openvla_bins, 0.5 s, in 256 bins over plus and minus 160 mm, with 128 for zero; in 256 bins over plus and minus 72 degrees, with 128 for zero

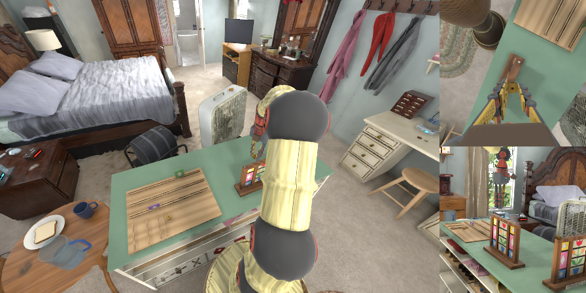R 192 44 896, -1 73 68, -77 -44 46, 24. Base. Camera 950, 0 -72 -69

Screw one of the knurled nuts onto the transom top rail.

219 101 152 128 130 130 0 128 128 128
